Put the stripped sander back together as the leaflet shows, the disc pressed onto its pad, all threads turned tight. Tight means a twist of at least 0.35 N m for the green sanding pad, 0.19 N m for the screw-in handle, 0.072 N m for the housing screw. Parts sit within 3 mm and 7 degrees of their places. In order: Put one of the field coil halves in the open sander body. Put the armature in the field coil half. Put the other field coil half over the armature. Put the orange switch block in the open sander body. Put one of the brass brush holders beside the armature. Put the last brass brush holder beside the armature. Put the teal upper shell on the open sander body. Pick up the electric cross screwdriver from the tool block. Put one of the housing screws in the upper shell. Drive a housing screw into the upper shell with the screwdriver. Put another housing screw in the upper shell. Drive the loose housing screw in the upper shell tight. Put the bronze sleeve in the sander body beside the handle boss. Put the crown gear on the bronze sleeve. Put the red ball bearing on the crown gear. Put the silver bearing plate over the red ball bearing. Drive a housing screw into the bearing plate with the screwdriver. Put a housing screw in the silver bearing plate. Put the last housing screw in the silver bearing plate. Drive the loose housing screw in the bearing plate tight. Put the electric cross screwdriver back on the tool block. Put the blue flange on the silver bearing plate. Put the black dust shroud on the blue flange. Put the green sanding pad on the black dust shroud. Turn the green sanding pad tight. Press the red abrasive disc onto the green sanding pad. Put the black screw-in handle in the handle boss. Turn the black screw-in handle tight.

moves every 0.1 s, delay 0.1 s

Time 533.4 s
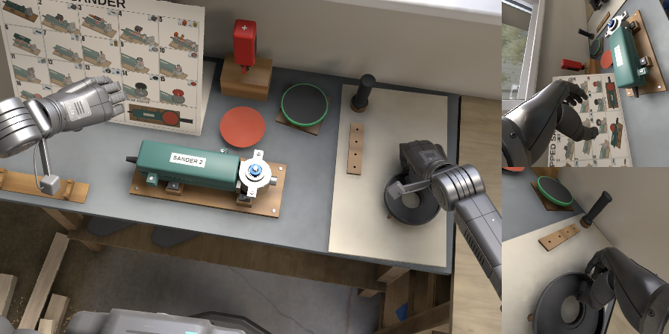C569 R587783355500600500485500599007t517531607i518562608m506543574r490540566l478539560e611715258 L432732365482586547406500465063t515492624i521414626m504414626r488414621l472412609e354688291

Rt500502500i501495500
Ri501495500
Rt500501500i500495500
Rt500502500i500495500
Rt500503500i500495500
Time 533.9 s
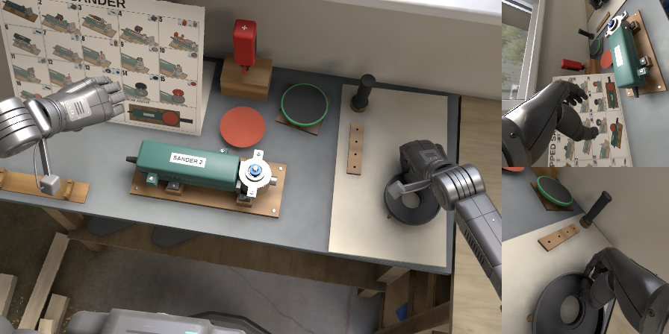C569 R587783355500600500485500599000t517535607i519555608m506543574r490540566l478539560e611715258 L432732365482586547406500465063t515492624i521414626m504414626r488414621l472412609e354688291

Rt500504500
hold
Rt500502498i501496497
Rt501509494i502489492m500500498r500500497l500500498
Rt502516489i504484487m500500497l501500497
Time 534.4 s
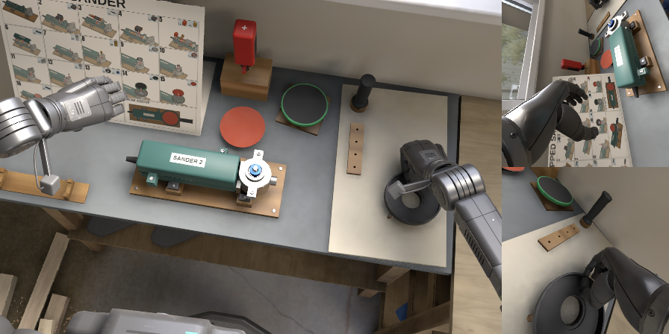C569 R587783355500600500485500599000t517537606i519552608m506543574r490540566l478539560e611715259 L432732365482586547406500465063t515492624i521414626m504414626r488414621l472412609e354688291

Rt503518488i504483486m500500497r500500497
Ri503482486m500500497r500500497l501501497
Rm500500497r500500497
Rm500500497r500500497l500500498
Rt503518488m500500497r500500497l500500498
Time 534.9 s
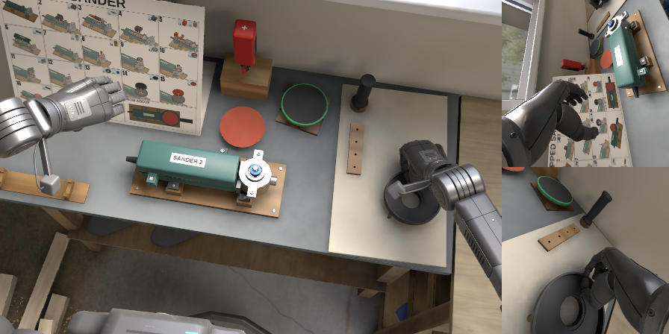C569 R587783355500600500485500599000t517538606i520551608m506544569r490540561l479540555e611715258 L432732365482586547406500465063t515492624i521414626m504414626r488414621l472412609e354688291

hold
Rm500500497r500501497l500501498
hold
R498496499m500500497l500501498
R496490499m500501498r499501498
R487485501
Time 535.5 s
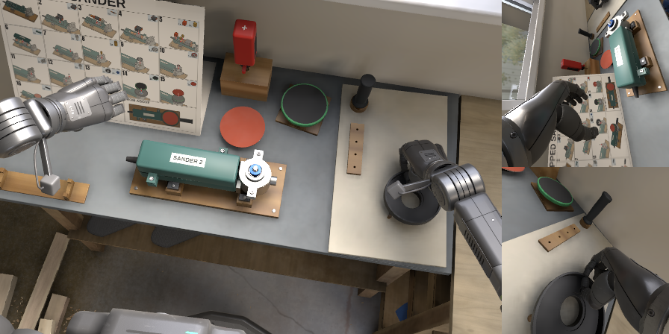C569 R586782355500600500485500599000t517538606i520551608m506544564r490541557l478541552e611715258 L433732365482586547406500465063t515492624i521414626m504414626r488414621l472412609e354688291

R473483502
R460481504m500501499r500502499e496494513
R452479504e494493518
R449478504e492493522
R448479504e489494526
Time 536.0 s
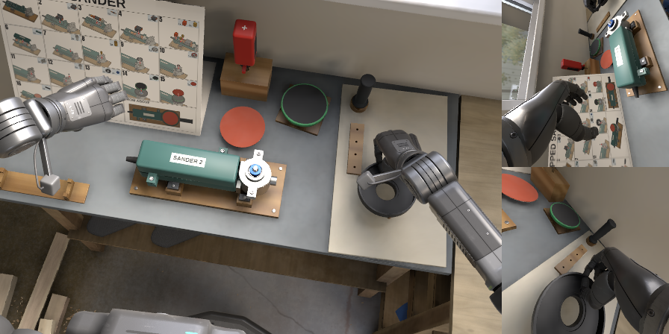C569 R568773357500600500485500599000t517538606i520551608m506545562r490543556l478541551e610713263 L432732365482586547406500465063t515492624i521414626m504414626r488414621l472412609e354688291

R449478504
R449477505
R449479504
R449479504
R449478504e477489532
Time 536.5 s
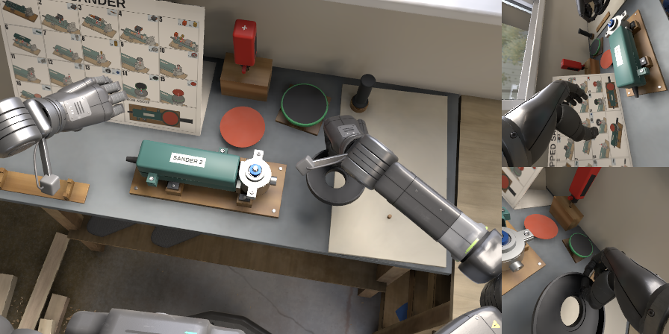C569 R541762359500600500485500599000t517538606i520551608m506545562r490543556l478541551e603710278 L432732365482586547406500465063t515492624i521414626m504414626r488414621l472412609e354688291

R449478504e473486533
R449478504e471487532
R449479503e467488532
R453482503
R457488503
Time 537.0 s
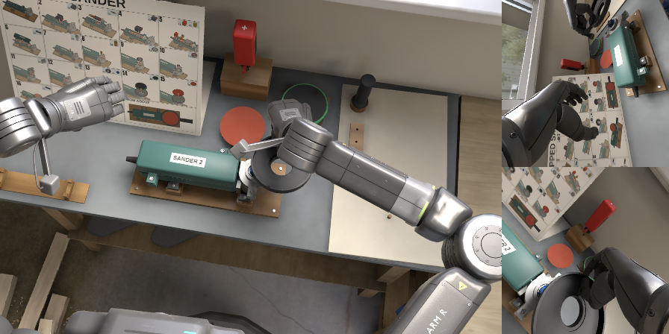C569 R512751362500600500485501599000t517538606i520551608m506545562r490543556l478541551e585703298 L432732365482587547406500465063t515492624i521414626m504414626r488414621l472412609e354688291

R469500502
R485513500
R498518499
R502516499
R502510499
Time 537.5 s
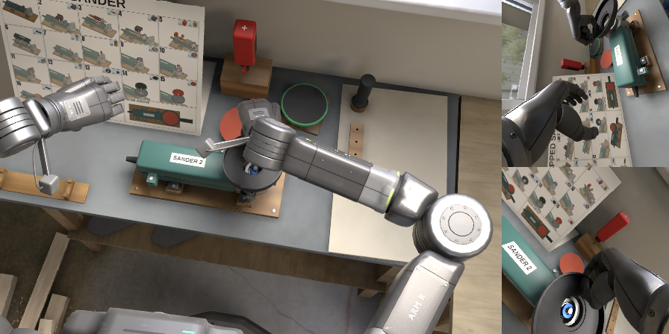C569 R503755363500600499485501599000t517538606i520551608m506545562r490543556l478541551e578705302 L432732365482587547406500465063t515492624i521414626m504414626r488414621l472412609e354687291

hold
hold
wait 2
R501499499
hold
hold
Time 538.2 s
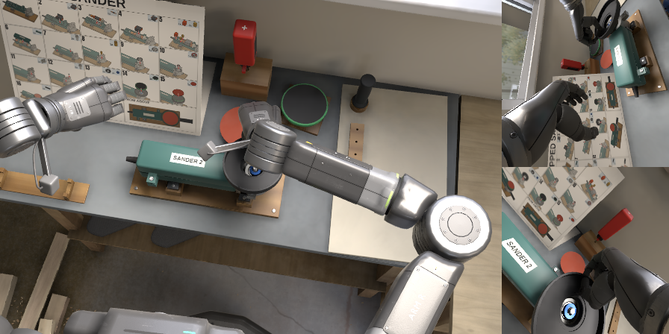C569 R504758363500600500485500599000t517538606i520551608m506545562r490543556l478541551e578707302 L432732365483587547406500465063t515492624i521414626m504414626r488414621l472412609e354688291

hold
R501500498504499500500
R502501498507498500500e506500496
R502503498505498500500
R501502499
R500503499
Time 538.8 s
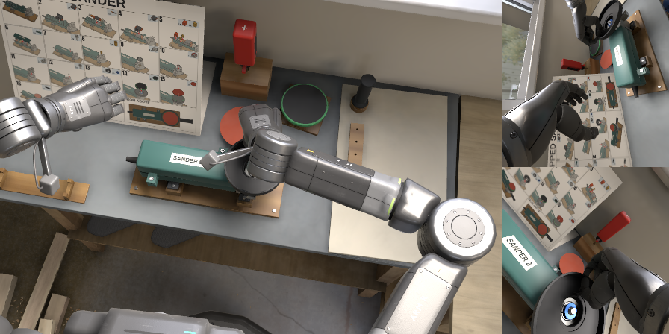C569 R504759363500600506482494598000t517538606i520551608m506545562r490543556l478541551e580707301 L432732365482587547406500465063t515492624i521414626m504414626r488414621l472412609e354688291

R500503499
R501505499
R501506499
R501505499
hold
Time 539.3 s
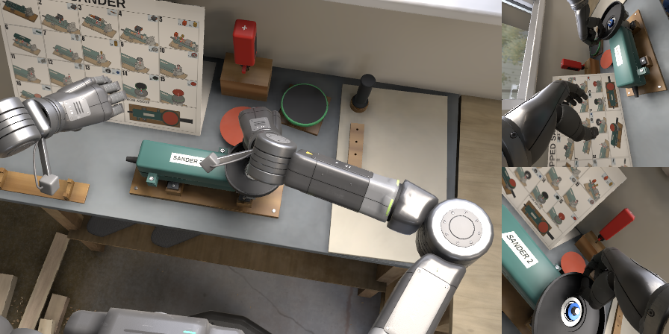C569 R504762363500600506482494598000t517538606i520551608m506545562r490543556l478541551e580709301 L432732365483587547406500465063t515492624i521414626m504414626r488414621l472412609e354688291

hold
hold
R501499499t502510495i502490494
Rt501500500i500499500
Rt500499500i500501500
Rt500498500i500502500
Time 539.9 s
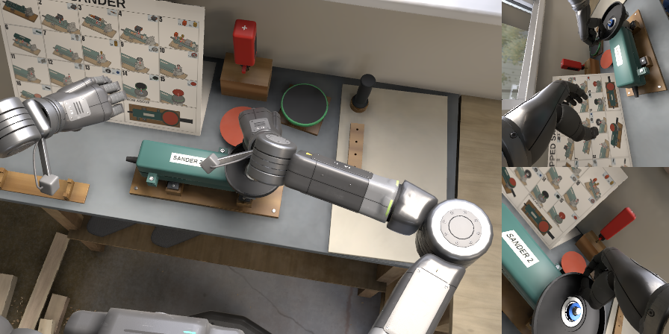C569 R504762363500600506482494598000t518537606i519551609m506545562r490543556l478541551e580709301 L432732365483587547406500465063t515492624i521414626m504414626r488414621l472412609e354688291

Rt500498500i500503500
Rt500497500i500503500
Rt500491501i499510500m500499504r500498504l500499502
Ri499509499m500498507l501498505
Rm500499508r500498507l500499504
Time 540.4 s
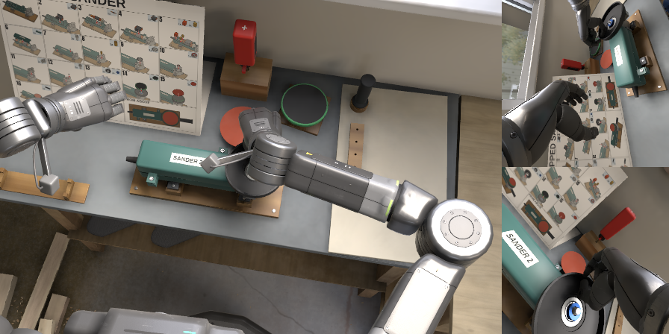C569 R504762363500600506482494598006t517531607i519559609m506545564r490542557l478541552e580709301 L432732365483587547406500465063t515492624i521414626m504414626r488414621l472412609e354688291

Rt500497499m500499507r500500504
Rm500500505r500500504l500500502
Rr500500502
Rt500500501r500500502
Rt500501501m500500501r500500502l500500502
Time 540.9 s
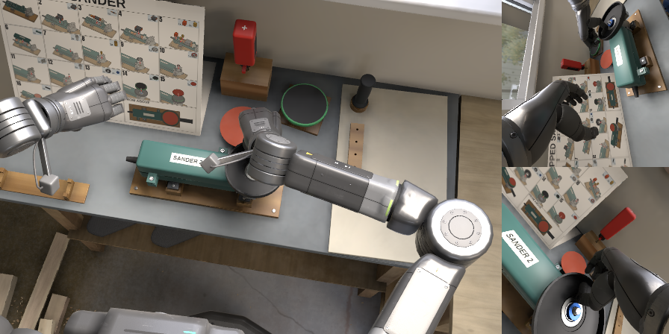C569 R504762363500600506482494598011t517527606i518563608m506543573r490541564l478540557e580709301 L432732365483587547406500465063t515492624i521414626m504414626r488414621l472412609e354688291

R500496498
R500490498t500501500r500499501
R501483499r500499501l501500501
R501478499t500502500
R501479499t500503500
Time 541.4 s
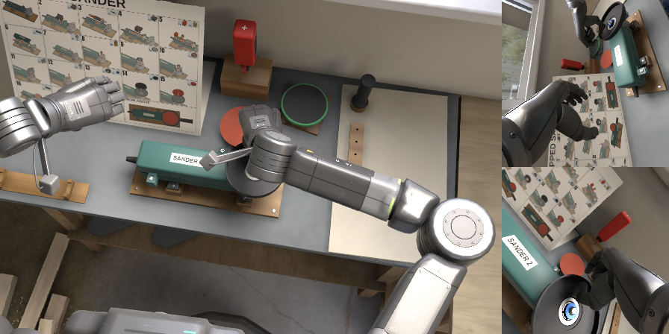C569 R504758363500600506482494598010t517529606i518563608m506543574r490540566l478540559e580708301 L432732365483587547406500465063t515492624i521414626m504414626r488414621l472412609e354688291

R501485499l500499501
R501491499
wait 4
R501499499
hold
hold
Rt500499502i499502502m500500501
Rt500487511i498517507m499505512r500500504l501500501
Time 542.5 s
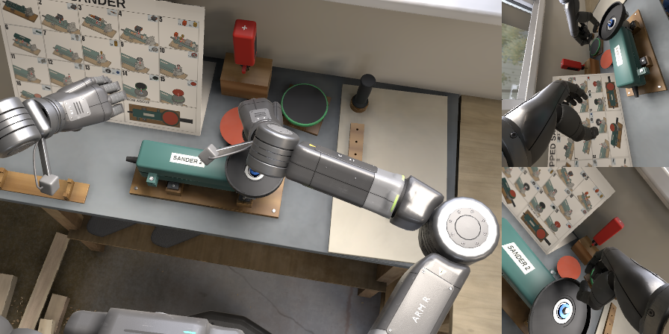C569 R504752363500600506482494598007t517531607i518563608m506543574r490540566l478539560e580705301 L432732365483587547406500465063t515492624i521414626m504414626r488414621l472412609e354688291

Rt500462515i499537508m498525533r498509529l501498513
Rt497443504i501556500m496565538r496544548l497520540
Rt497447490i505546493m499578521r495579537l492562539
Rt496467485i504529490m500559502r497574513l489585510
Rt500486490i503512494m501527494r502545493l494564489
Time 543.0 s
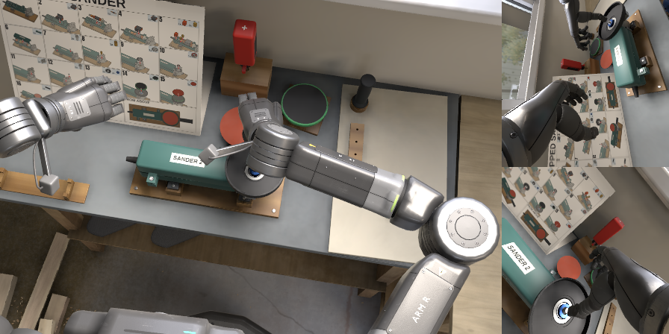C569 R504752363500600506482494598096t516478617i518617613m503599617r486578615l476557600e580705301 L432732365483587547406500465063t515492624i521414626m504414626r488414621l472412609e354688291

Rm500511495r503518493l499528483
Rt501498497r502512494l500508491
R505500503500498500500t500507506i500495505m500496505r500499504l502495505
R512500510500494500500t500512509i500489509m500489510r500489509l502495505
R521501519499489500500i500488510m500488510l501495505e511500492
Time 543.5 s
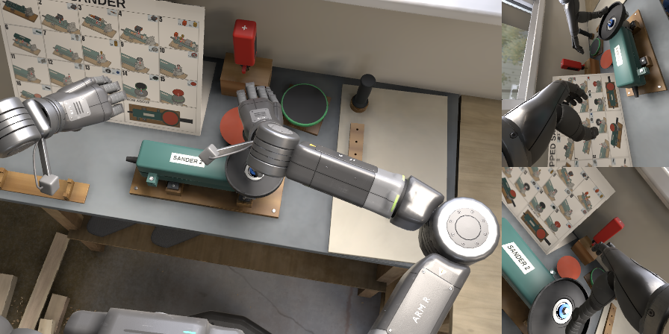C569 R504752364500600506481494598096t515465608i521629608m504629609r488628607l470620589e580705301 L432732365483587547406500465063t515492624i521414626m504414626r488414621l472412609e354688291

R528502527499484500500t500509506i500491507m500494504r500493504l500495504
R531502532499482500500t500506503i500494504m500494503r500497502
R532502533498482499500t500504502i500496502l500497502
R532502533498481499500t501500500i500494502
R532504532499481499500t500494496i500499500m500499501
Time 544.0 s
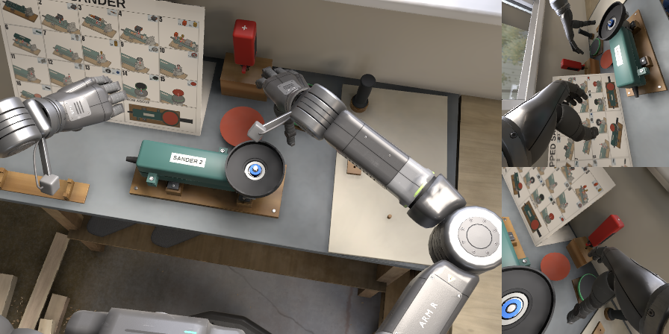C569 R518754378500600503456497590096t515479618i521615619m504615620r488616617l472612597e584707298 L432732365482587547406500465063t515492624i521414626m504414626r488414621l472412609e354688291

R530512530499482500500t500498499
R527523527499484500500t499506502i500499500m500499500
R520532520500488499500t500519507i500493503m500496501
R511536510501494499500t500501501i500501500m500501500
R505532503501497499500t500502501i500501500m500499501
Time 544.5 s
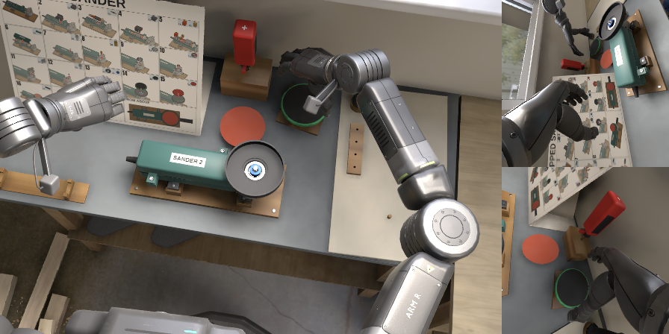C569 R532763393499600499432500573096t515484620i521611620m504613621r488615617l472612597e576716304 L432732365482587547406500465063t515492624i521414626m504414626r488414621l472412609e354688291

R502523500t500509502i500496501m500497501
R502512500t500496498i500502499m500501499
R501504499i500503499m500502499
hold
hold
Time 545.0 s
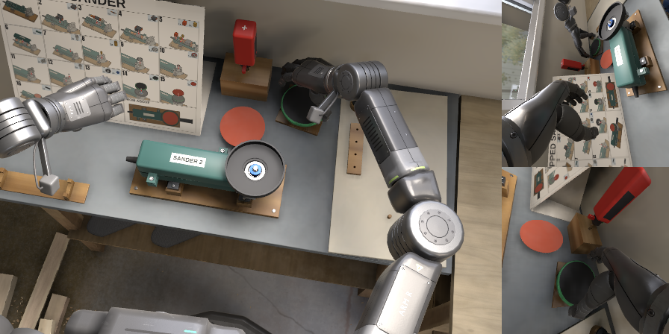C569 R533774394500600500430500571096t515484620i521612620m504613621r488615617l472612597e573722304 L432732365483586547406500465063t515492624i521414626m504414626r488414621l472412609e354688291

hold
hold
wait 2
R500507499e498501501
R500516499e496505501
R500518499
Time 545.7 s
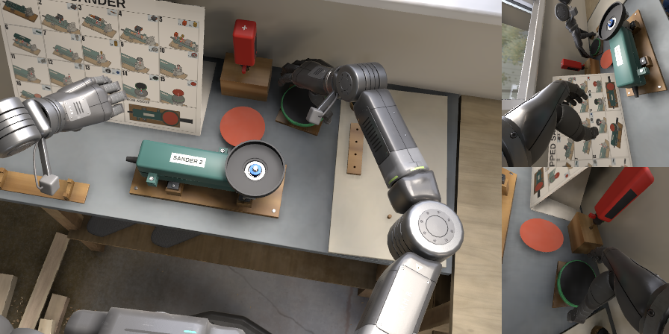C569 R533776394501600500430500571096t515480618i521614620m504614621r488615617l472612597e573722304 L432732365482586547406500465063t515492624i521414626m504414626r488414621l472412609e354688291

R500514499
R500508499
hold
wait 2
Rt500504503i500495503m500496503r500494503l500494505
Rt500509506i500490506m500490505r500488505l500490507
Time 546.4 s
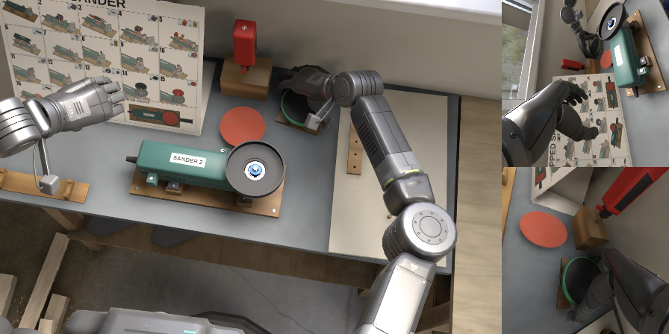C569 R533782394500600500430500571096t515480618i521613620m504614621r488615617l472611597e572725305 L432732365482587547406500465063t515492624i521414626m504414626r488414621l472412609e354688291

Rt500511505i500489505m500489504r500488504l501490507
Rt500512503i500488503m500488502r500489502l501491505
Rt500501500i500501499m500489500r500489500l501494503
R501499499t500507502i500499500m500498500r500498500l500499500
Rt500522505i500494502m500496501r500502500
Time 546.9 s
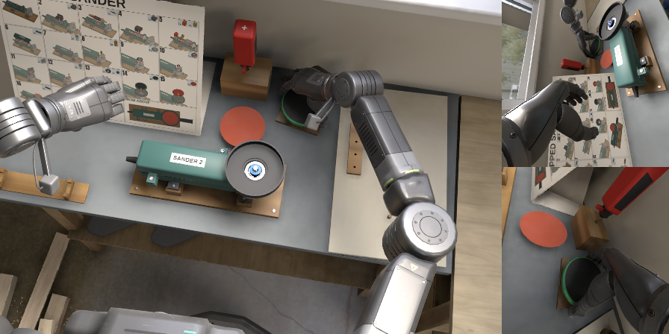C569 R533782394500600500430500571096t515485622i521605623m504601625r488597621l473598606e572725305 L432732365483587547406500465063t515492624i521414626m504414626r488414621l472412609e354688291

Rt500538505i499485504m500494501r500504500
Rt500539504i499482504m500489501r500497501l500501500
Rt500539503i499478505m500484500r500493501l500500501
Ri499477505m501483500l500498502
Ri499477505
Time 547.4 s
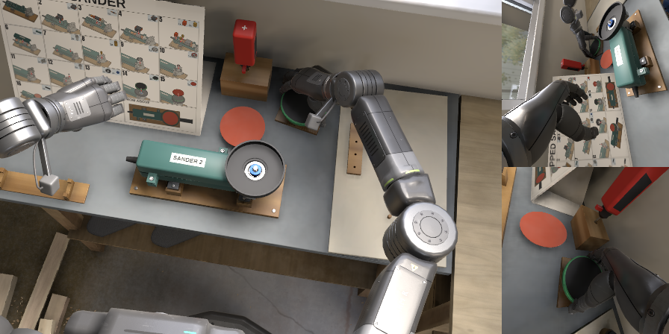C569 R533781394500600500430500571096t515490623i521606624m503603625r487600622l472600605e572725305 L432732365483586547406500465063t515492624i521414626m504414626r488414621l472412609e354688291

Ri499478505
hold
hold
R501490499
R501479499
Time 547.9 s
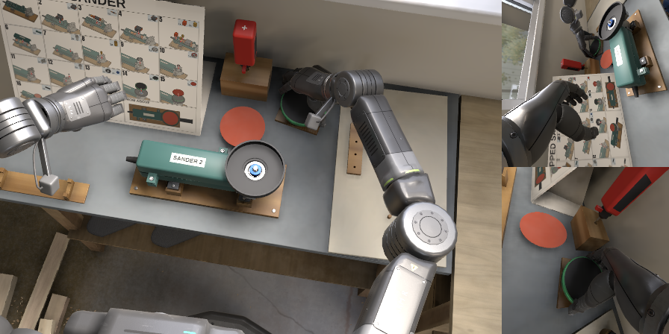C569 R533781394500600500430500571096t515489623i522606624m504603625r487600622l472596606e572724305 L432732365483587547406500465063t515492624i521414626m504414626r488414621l472412609e354688291

R500465497
R497457493500499501500
R493455487500497501500e511477497
R490458481500495500500t499540504m501485501r501494501
R485464473500493500500
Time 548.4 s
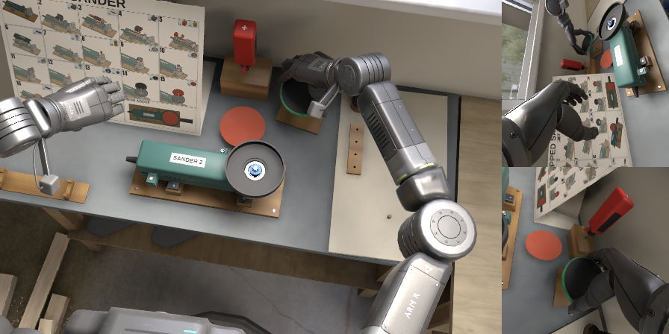C569 R531763391500600500428500569096t515489623i522606624m504603625r487599622l472596606e576716303 L432732365482587547406500465063t515492624i521414626m504414626r488414621l472412609e354688291

R481470466500492500500
R478479460500490500500
R475484457500489500500
R474488455499489500500e513494489
R473489455499488500500e510493492
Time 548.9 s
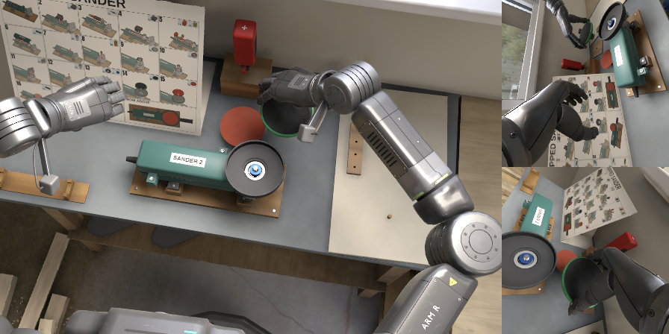C569 R519750372500600501417500556096t515488623i522606624m504602625r487599622l472596606e585711298 L432732365483587547406500465063t515492624i521414626m504414626r488414621l472412609e354688291

R473490455499488501500e508495493
R475492456499489501500e507497494
R478497461500490500500t499540504i498478505r502495501
R483506470500492500500
R490511483
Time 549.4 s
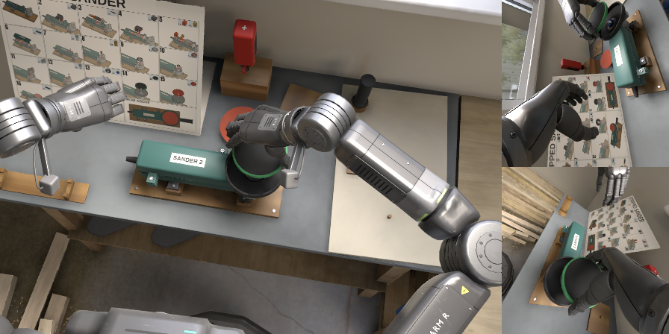C569 R507748350501600501408500539096t515488623i522606624m504602625r488599622l472596606e589708294 L432732365482587547406500465063t515492624i521414626m504414626r488414621l472412609e354688291

R497513494
R501509498
R501502499
hold
hold
hold
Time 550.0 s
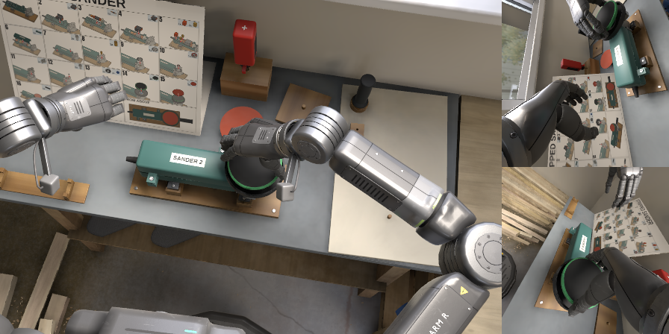C569 R505752347500600500407500537096t514487623i522606624m504602626r488599622l472596606e590711294 L432732365482587547406500465063t515492624i521414626m504414626r488414621l472412609e354688291

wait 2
R502498499495500502500t500541504i497478504m502487500
R503498499490500503500
R502500500492500503500
R501501500
R501501499500500500500
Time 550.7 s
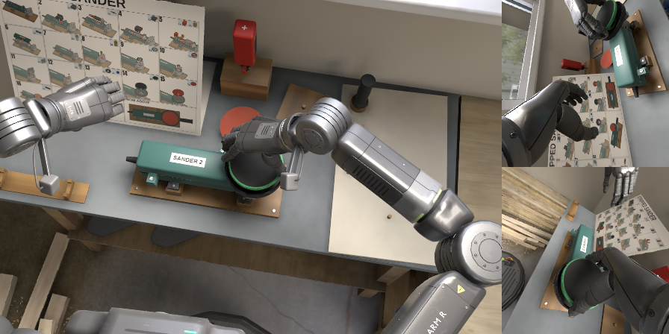C569 R505752347497600491407500537096t514486622i522606624m504601626r488598622l472596606e588712295 L432732365482587547406500465063t515492624i521414626m504414626r488414621l472412609e354688291

R501501498t502542505i496479505r501497500
R501502498
R501502499500501500500
R501501499500508500500
R500500499500516500500
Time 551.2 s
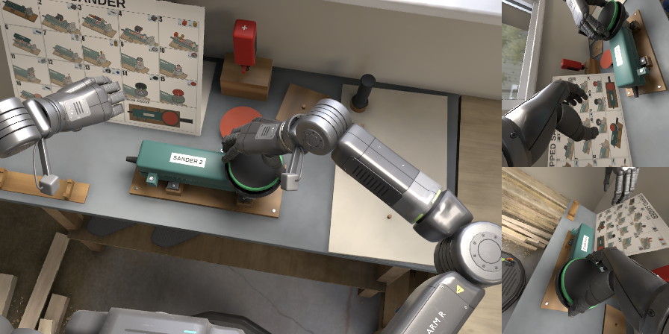C569 R505754347497600491408500538096t515487623i521605624m504601626r488598622l472596606e589713294 L432732365482586547406500465063t515492624i521414626m504414626r488414621l472412609e354688291

R500500499500519500500
R500500499500520500500e505490495
R500500500500520500500
R500499500500520500500r501495501
R500499499500520500500
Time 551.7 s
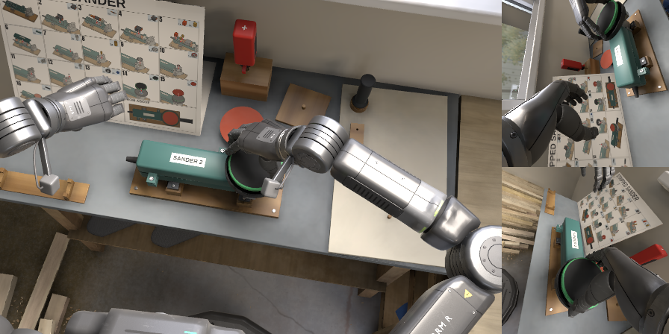C569 R505754347494600493426500568096t515486622i521605624m504601626r488598622l472596606e592709292 L432732365482586547406500465063t515492624i521414626m504414626r488414621l472412609e354688291

R500500499500521500500
R500500500500521500500
R500499499500520500500
R500499499500520500500
R500500500500520500500
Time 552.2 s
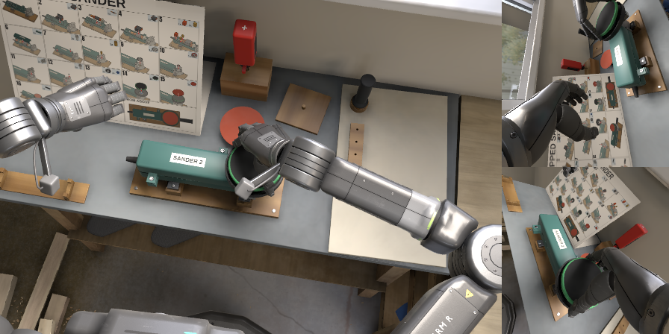C569 R505754348492600495452500588096t515487623i521605624m504601626r488598622l472596606e591707292 L432732365482586547406500465063t515492624i521414626m504414626r488414621l472412609e354688291

R500499500500520500500e492494507
R500499499500519500500
R500499499500512500500
R500499499500505500500
Rt503542504i497480504r501496500
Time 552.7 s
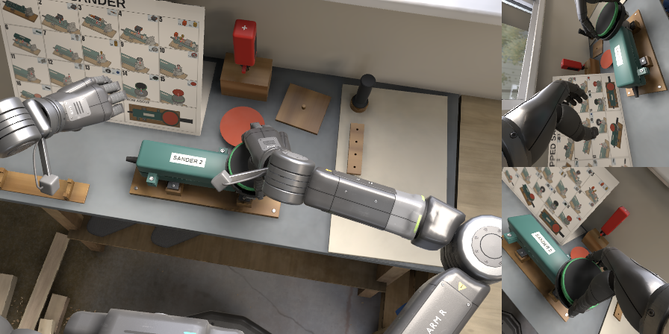C569 R505754348491600498482500598096t514486622i521605624m504601626r488598622l472596606e588706295 L432732365483586547406500465063t515492624i521414626m504414626r488414621l472412609e354687291

hold
R500500499t502531505i497485503m501491500r501497500
Rt500509502i499495501m500497500r500499500l500501500
R500499500t499498499i500501500m500500501r500500501
Rt499498499m500501500r500501501
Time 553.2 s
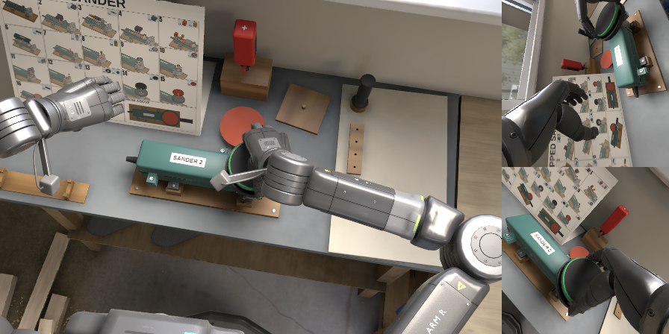C569 R505754348491600498483500599096t515487623i521605624m504602625r487599622l472597606e588706295 L432732365482586547406500465063t515492624i521414626m504414626r488414621l472412609e354687291

Rt500498499i500502499m501502500r500502500l500502499
Rt500498499i500502499m501504500r500503500l500502499
Rt500495497i500506496m501508497r500508499l500506497
Rt500497498i500504498m500508497r500511497l500509495
Rt500499499l500509494
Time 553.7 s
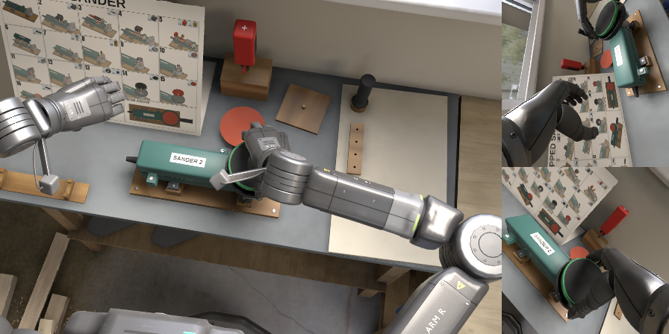C569 R505754348491600498483500599096t515482621i521609623m504606625r487603622l472600605e588706295 L432732365482587547406500465063t515492624i521414626m504414626r488414621l472412609e354687291

Rt503501501r500505497l500507495
hold
Rl499503498
Rt499501500
hold
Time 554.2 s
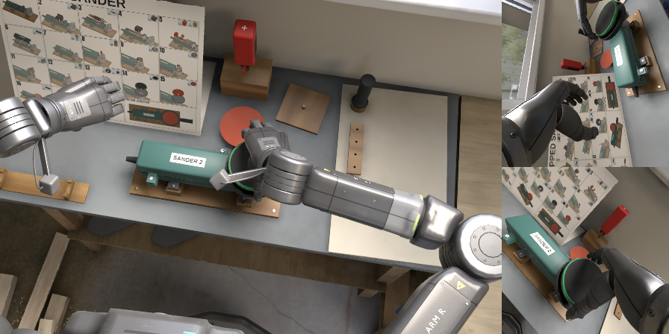C569 R505754348491600498483500599096t517482621i521611621m504612623r487612619l473607600e588706295 L432732365482587547406500465063t515492624i521414626m504414626r488414621l472412609e354687291

Rl499503498
hold
Rl500502499
hold
R501498498t499500500
R501490498
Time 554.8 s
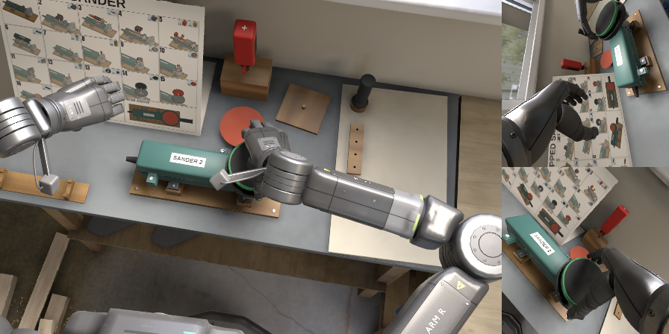C569 R505754348491600498483500599096t516483620i521611621m504612623r487612618l472610598e588706295 L432732365483587547406500465063t515492624i521414626m504414626r488414621l472412609e354687291

R501482499
R501481499
R500484499
hold
hold
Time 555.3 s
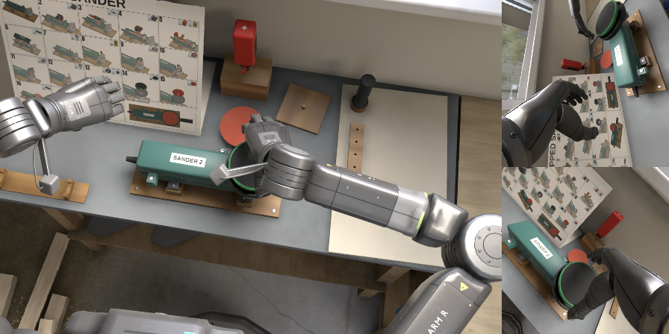C569 R505747348491600498483500599096t515483620i521611621m504612623r487612618l472610598e588702295 L432732365482587547406500465063t515492624i521414626m504414626r488414621l472412609e354687291

R501499499
hold
Ri500501500
Rt517509503i501506497m500503499r500501500
Rt548540499i503516490m500515497r500507498l499501499
Rt561572482i504521486m500526492r498513494l496505496
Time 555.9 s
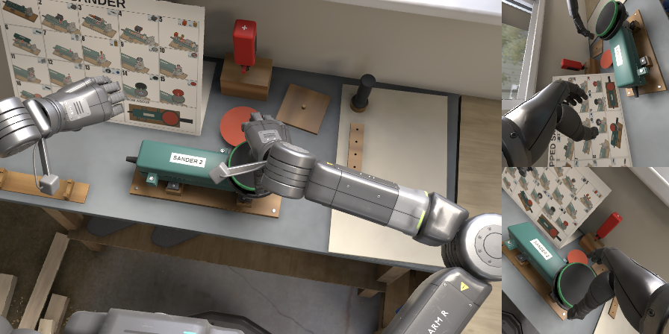C569 R505747348491600498483500599096t524487622i521614620m504613622r487613618l472610598e588702295 L432732365482587547406500465063t515492624i521414626m504414626r488414621l472412609e354687291

Rt540593461i504522484m500531487r496524486l492508493
Rt496587454i503518484m500523486r496524483l491510490
Rr497515489l493506493
Rt483522488i501503497m500508492r499507493
Rt493503500i497492508m500497503r499502499l498502497
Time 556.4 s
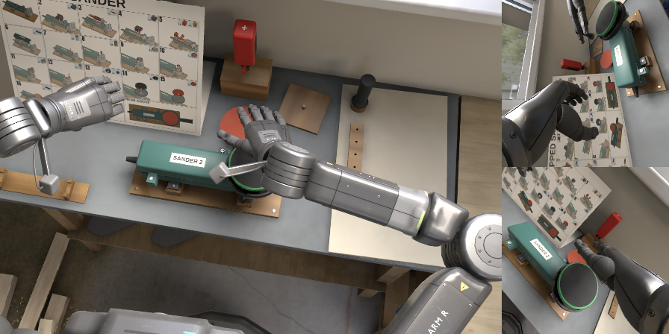C569 R505747348491600498483500599034t566596579i526641600m504648607r483641602l462620589e588702295 L432732365483587547406500465063t515492624i521414626m504414626r488414621l472412609e354687291

Rt497487509i491462525m499459520r500482512l499494505
Rt488473512i491428528m500410508r504430517l505459517
Rt477461508i495420515m502404470r507402484l514425499
Rt469457496i499447502m503437450r506423455l516429471
Rt476469493i500478497r504465453l505459458
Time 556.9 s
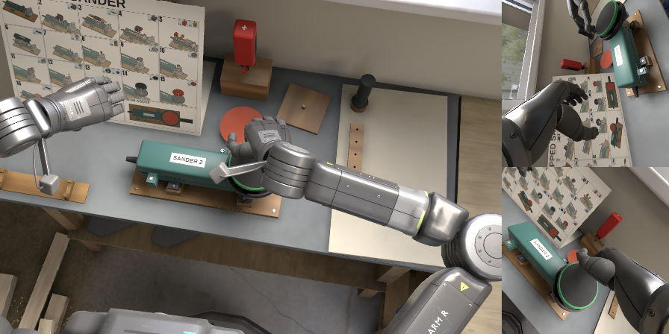C569 R505747348491600498483500599000t547577589i517575629m504565614r486575616l472580603e588702295 L432732365482587547406500465063t515492624i521414626m504414626r488414621l472412609e354687291

Ri500496499l505489474
Rt493495497i500499500m500499496l504499492
R500499498500499500500t497498498r500500495l502500495
R498498498502494501500t498498499
R497497497505487502500t498498499
